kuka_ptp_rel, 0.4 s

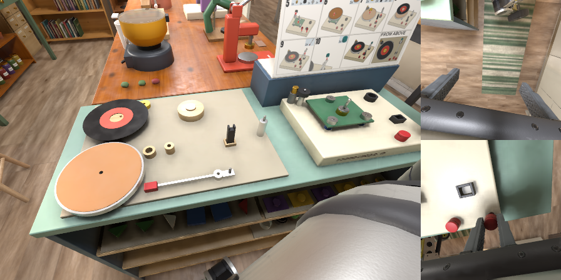R joints 86 125 -88 84 -87 89 -19, 103 -679 73, 0 0 -100, -36 -93 0, 23. L joints 121 85 -90 124 111 -114 104, 290 350 211, 0 0 -100, -87 50 0, 110. Torso joints 320. Base. Head -32 48. Camera 107 -42 391, 57 -35 -74, -53 -85 0

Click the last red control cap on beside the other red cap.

R: PTP_REL {A1 1.36, A2 -0.12, A3 -1.91, A4 -0.08, A5 -0.69, A6 -0.85, A7 -0.01}
R: GRIP(0.0)
